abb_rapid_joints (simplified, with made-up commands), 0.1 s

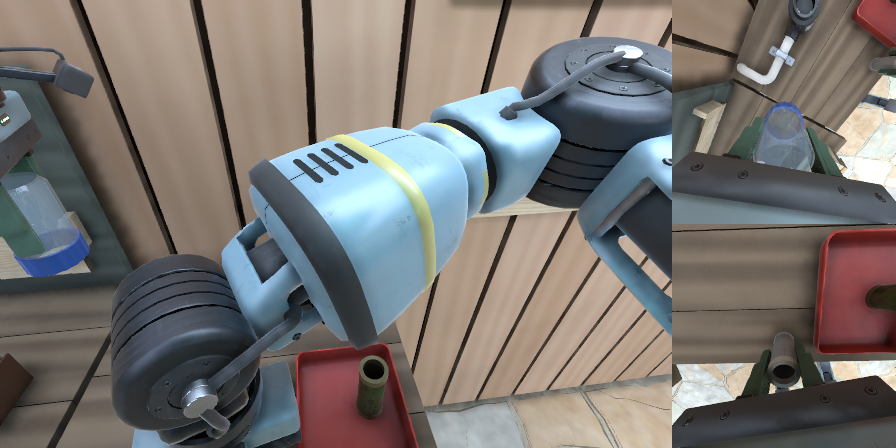R joints 145 10 -103 116 -76 74 -78, 372 19 819, 0 1 -100, 0 -100 -1, 32. L joints 161 25 -113 74 -58 93 137, 594 180 991, 0 0 -100, -100 -7 0, 57. Torso joints 264. Base. Camera 240 -28 1181, 77 -26 -58, -32 -95 0
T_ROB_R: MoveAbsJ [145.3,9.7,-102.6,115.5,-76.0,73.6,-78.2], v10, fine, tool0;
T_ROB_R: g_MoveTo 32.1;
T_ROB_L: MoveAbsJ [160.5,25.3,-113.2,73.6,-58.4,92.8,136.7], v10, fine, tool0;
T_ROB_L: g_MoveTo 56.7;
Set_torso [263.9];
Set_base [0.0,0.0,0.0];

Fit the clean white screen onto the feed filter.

T_ROB_R: MoveAbsJ [147.9,10.5,-99.5,114.8,-72.0,76.3,-79.6], v200, fine, tool0;
T_ROB_R: g_MoveTo 30.7;
T_ROB_L: g_MoveTo 46.9;
Set_base [0.1,0.1,0.0];
